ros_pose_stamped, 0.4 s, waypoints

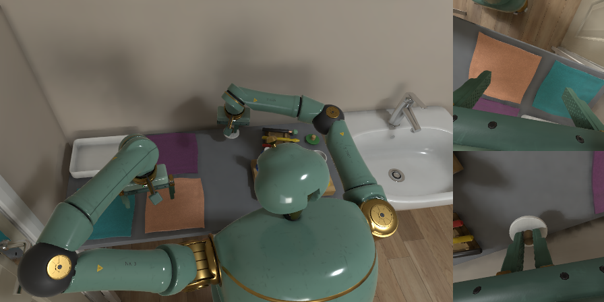R 639 -10 82, 22 -7 -97, 28 96 -1, 15. L 360 313 181, 0 0 -100, 0 100 0, 110. Base. Camera -128 279 996, 58 -21 -79, -27 -96 6
right_pose: {position: {x: 0.6392, y: -0.0104, z: 0.0824}, orientation: {x: 0.142, y: 0.983, z: -0.019, w: 0.114}}
right_gripper: {position: 0.0150}
left_pose: {position: {x: 0.3598, y: 0.3130, z: 0.1806}, orientation: {x: -0.001, y: 1.000, z: -0.001, w: 0.000}}
left_gripper: {position: 0.1100}
base: {forward: 0.0000, left: 0.0000, turn_left: 0.000}

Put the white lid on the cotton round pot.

right_pose: {position: {x: 0.5700, y: -0.1520, z: 0.1225}, orientation: {x: 0.147, y: 0.983, z: -0.016, w: 0.109}}
right_gripper: {position: 0.0120}
left_pose: {position: {x: 0.3598, y: 0.3127, z: 0.1810}, orientation: {x: -0.001, y: 1.000, z: 0.000, w: 0.001}}
base: {forward: 0.0001, left: 0.0001, turn_left: 0.000}
